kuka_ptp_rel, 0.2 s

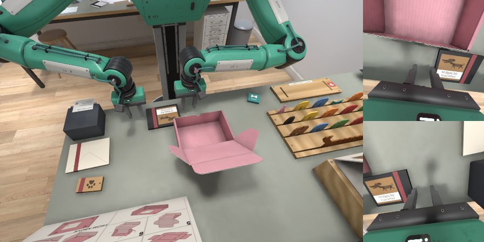R joints 63 54 -91 124 63 -79 72, 422 -217 43, 0 2 -100, 1 -100 -2, 34. L joints 54 21 -81 112 57 -96 87, 422 0 47, 0 -3 -100, 0 -100 3, 34. Torso joints 699. Base. Camera 881 -108 579, -59 10 -80, 19 98 -2

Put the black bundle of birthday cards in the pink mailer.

R: PTP_REL {A1 -0.91, A2 -0.93, A3 -0.43, A4 -1.88, A5 -0.87, A6 1.06, A7 -1.55}
L: PTP_REL {A1 -0.97, A2 -0.44, A3 -0.52, A4 -1.44, A5 -1.25, A6 0.95, A7 0.30}
